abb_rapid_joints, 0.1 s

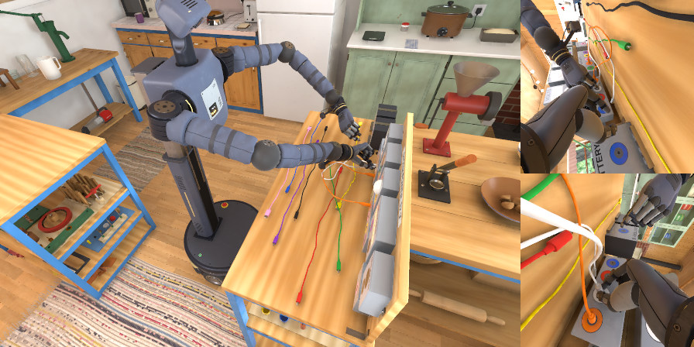R joints 77 4 -108 54 13 -13 14, 743 72 922, 84 -7 -54, 8 100 0, 0, tips 22 37 124, 21 56 126, 7 45 63, -10 43 56, -22 41 51. L joints 83 49 -117 73 13 22 3, 683 258 920, 82 -8 -57, 10 100 0, 13, tips 15 -27 124, 15 -67 125, 7 -44 74, -10 -40 66, -21 -39 60. Torso joints 746. Base. Camera 585 -811 1691, -25 67 -70, 96 29 -7
T_ROB_R: MoveAbsJ [76.5,4.3,-108.4,53.8,13.3,-13.4,14.4], vmax, fine, tool0;
T_ROB_R: g_MoveTo 0.0;
T_ROB_R: Set_thumb [21.7,37.0,123.8];
T_ROB_R: Set_index [21.0,55.8,125.6];
T_ROB_R: Set_middle [6.6,44.6,63.0];
T_ROB_R: Set_ring [-9.9,42.6,55.8];
T_ROB_R: Set_little [-21.5,41.5,51.2];
T_ROB_L: MoveAbsJ [82.9,49.1,-117.3,73.1,13.0,21.9,2.9], vmax, fine, tool0;
T_ROB_L: g_MoveTo 13.0;
T_ROB_L: Set_thumb [15.1,-27.1,124.1];
T_ROB_L: Set_index [15.2,-66.5,125.1];
T_ROB_L: Set_middle [6.7,-43.7,74.1];
T_ROB_L: Set_ring [-9.9,-40.1,66.3];
T_ROB_L: Set_little [-21.2,-39.4,59.6];
Set_torso [745.7];
Set_base [0.0,0.0,0.0];

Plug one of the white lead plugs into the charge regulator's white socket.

T_ROB_R: MoveAbsJ [76.2,3.8,-108.5,52.0,13.4,-12.6,14.3], vmax, fine, tool0;
T_ROB_R: Set_thumb [22.1,59.6,113.9];
T_ROB_R: Set_index [20.2,33.8,114.6];
T_ROB_R: Set_middle [6.6,44.7,63.8];
T_ROB_R: Set_ring [-10.1,43.1,56.3];
T_ROB_R: Set_little [-21.1,41.5,51.9];
T_ROB_L: MoveAbsJ [82.8,48.7,-117.4,72.5,13.0,22.2,3.0], vmax, fine, tool0;
T_ROB_L: Set_thumb [15.0,-26.9,124.1];
T_ROB_L: Set_index [15.1,-66.7,125.0];
T_ROB_L: Set_middle [6.6,-43.6,74.1];
T_ROB_L: Set_ring [-10.0,-40.1,66.4];
T_ROB_L: Set_little [-21.0,-39.5,59.6];
Set_base [0.1,0.0,0.0];
